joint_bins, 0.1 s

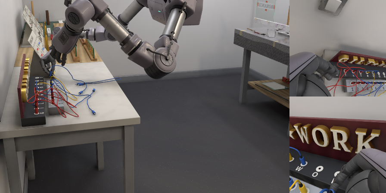R joints 29 31 59 71 -73 -15, 569 -391 92, -15 61 -78, 99 14 -8, 0, tips 12 38 124, 21 59 126, 5 44 65, -12 42 57, -28 40 53. L joints 29 38 112 84 -100 69, 498 250 369, -33 -83 -46, -84 3 55, 96, tips 15 12 123, 26 -105 124, 5 -106 125, -16 -106 122, -40 -102 103. Torso joints 586. Base. Camera 580 1627 648, -25 -91 -34, -96 26 0

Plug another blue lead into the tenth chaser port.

131 126 121 124 128 134 0 129 128 128 128 128 128 128 128 128 128 128 128 128 128 128 128 128 128 128 128 128 255 128 128 128 128 128 128 128 128 128 128 128 128 128 128 128 128 128 128 128
